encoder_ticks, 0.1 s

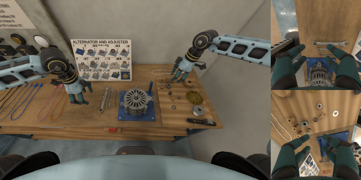R joints 114 53 -118 97 -70 72 52, 507 -234 175, 4 17 -98, -97 25 1, 32, tips 18 -24 131, 19 24 131, -19 24 131, -19 -24 131. L joints 108 73 -108 128 -86 86 54, 379 259 164, 1 0 -100, 100 0 1, 55, tips 19 35 132, 19 -36 131, -19 -35 131, -19 35 131. Torso joints 740. Base. Head 0 54. Camera 126 0 578, 58 0 -81, 0 -100 0
3344,2651,703,3147,1250,2867,2639,32,18,-24,131,19,24,131,-19,24,131,-19,-24,131,3279,2873,823,3504,1066,3029,2665,55,19,35,132,19,-36,131,-19,-35,131,-19,35,131,740,0,0,2048,2049,2667

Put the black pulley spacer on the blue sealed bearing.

3288,2646,683,3145,1209,2801,2643,32,18,-24,131,19,24,131,-19,24,131,-19,-23,131,3279,2873,823,3504,1066,3029,2665,55,19,36,131,19,-35,131,-19,-35,131,-19,34,131,740,0,0,2048,2048,2667
